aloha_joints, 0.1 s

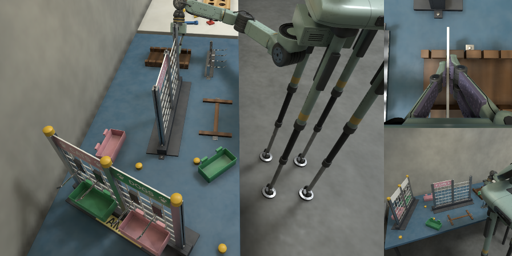R joints 64 84 -74 66 -74 101 -85, 769 -230 90, 1 46 -89, 100 1 1, 3. Torso joints 585. Base. Camera 531 1083 931, 8 -66 -75, -99 -12 0
[1.115, 1.471, -1.284, 1.154, -1.299, 1.758, -1.480, 0.03, 0.585, 0.000, 0.000, 0.000]

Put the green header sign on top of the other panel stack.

[1.092, 1.534, -1.246, 1.145, -1.255, 1.803, -1.433, 0.00, 0.585, 0.000, 0.000, 0.000]
